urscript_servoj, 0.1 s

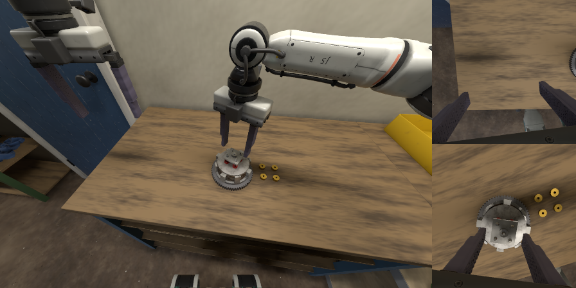R joints 102 22 -90 93 -78 94 -73, 450 -60 137, 0 0 -100, -58 -81 0, 67. L joints 139 42 -125 90 -56 93 -143, 463 269 252, 0 0 -100, 0 -100 0, 128. Torso joints 305. Base. Head 0 46. Camera 151 0 456, 70 0 -72, 0 -100 0
servoj([1.7887, 0.3793, -1.5790, 1.6315, -1.3672, 1.6334, -1.2660]) # right
rq_move(122) # right
servoj([2.4340, 0.7385, -2.1798, 1.5697, -0.9735, 1.6187, -2.4893]) # left
rq_move(0) # left
set_torso([0.305])
set_base([0.000, 0.000, 0.0000])
set_head([-0.0006, 0.7989])

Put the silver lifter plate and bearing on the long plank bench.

servoj([1.7524, 0.3830, -1.5996, 1.6521, -1.4024, 1.5983, -1.2569]) # right
set_head([-0.0005, 0.7965])
